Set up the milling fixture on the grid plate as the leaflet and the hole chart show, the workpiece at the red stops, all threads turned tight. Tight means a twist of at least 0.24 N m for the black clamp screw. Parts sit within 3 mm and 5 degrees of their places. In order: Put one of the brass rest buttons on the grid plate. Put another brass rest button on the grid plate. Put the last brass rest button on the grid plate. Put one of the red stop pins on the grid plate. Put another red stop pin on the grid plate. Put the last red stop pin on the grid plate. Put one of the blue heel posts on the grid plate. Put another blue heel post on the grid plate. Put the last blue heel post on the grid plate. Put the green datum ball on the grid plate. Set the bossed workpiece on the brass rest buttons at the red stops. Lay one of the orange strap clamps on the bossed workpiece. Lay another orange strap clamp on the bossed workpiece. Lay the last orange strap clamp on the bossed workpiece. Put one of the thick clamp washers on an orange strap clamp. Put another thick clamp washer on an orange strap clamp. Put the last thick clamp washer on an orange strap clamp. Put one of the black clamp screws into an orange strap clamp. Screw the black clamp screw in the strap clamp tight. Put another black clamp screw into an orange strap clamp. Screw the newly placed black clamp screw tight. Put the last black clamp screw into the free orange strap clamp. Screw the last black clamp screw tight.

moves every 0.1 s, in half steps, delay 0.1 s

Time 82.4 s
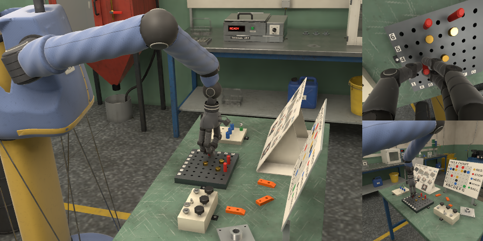C525 R508732655493600493438490422000t500489676i515507677m485508677e468584583

R498496500500500500500
hold
hold
hold
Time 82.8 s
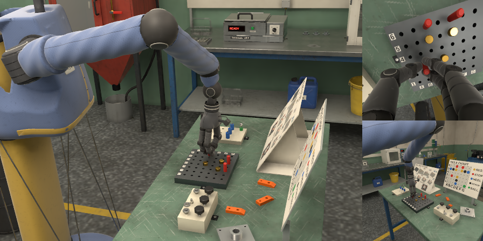C525 R508732655493600493439490422000t500489676i515507677m485508678e468584583

hold
R499492504498500500500
R499488504
R498490502
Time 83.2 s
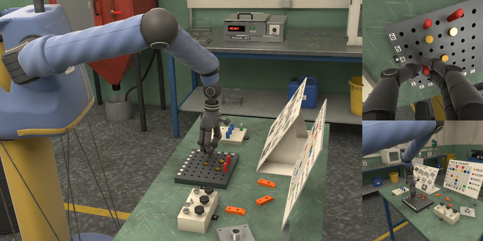C525 R508731655493599492439490422000t500489676i515507677m485508678e468583583

hold
hold
hold
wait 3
R497498505
